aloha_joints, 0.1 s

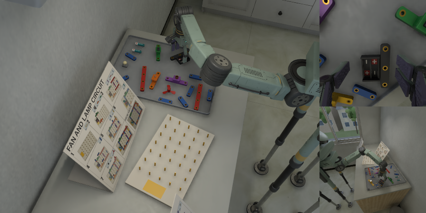R joints -23 109 97 89 71 84 -107, 745 -204 55, 0 0 -100, 69 -72 0, 84. Torso joints 577. Base. Camera 554 939 1227, 14 -56 -82, -96 -28 3
[-0.404, 1.904, 1.695, 1.547, 1.231, 1.460, -1.867, 0.70, 0.577, 0.000, 0.000, 0.000]

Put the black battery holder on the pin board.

[-0.373, 1.892, 1.716, 1.562, 1.244, 1.435, -1.934, 0.63, 0.577, 0.000, 0.000, 0.000]
